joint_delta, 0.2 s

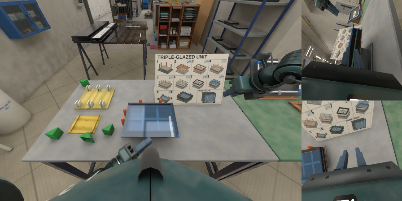R joints 83 81 -75 127 -109 74 48, 448 -329 251, 53 1 -85, 0 -100 -1, 24. L joints -18 35 -42 124 -146 -4 -113, 311 8 106, 65 -76 1, 1 0 -100, 14. Torso joints 468. Base. Head 0 45. Camera 110 0 549, 71 0 -71, 0 -100 0

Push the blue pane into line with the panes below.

R501500501500501501500500 L526501498490534505485500
